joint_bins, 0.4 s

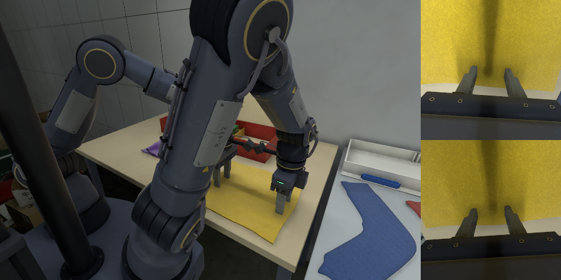R joints 7 5 -23 120 -21 47 -96, 311 -387 16, 1 0 -100, 98 -18 1, 48. L joints -68 57 -22 81 7 60 -52, 345 -189 17, 0 0 -100, -98 18 0, 48. Torso joints 363. Base. Camera -175 -413 433, 80 41 -44, 44 -90 -3

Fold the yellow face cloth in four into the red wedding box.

128 129 128 128 128 127 127 92 128 129 128 128 128 128 128 97 128 128 128 128
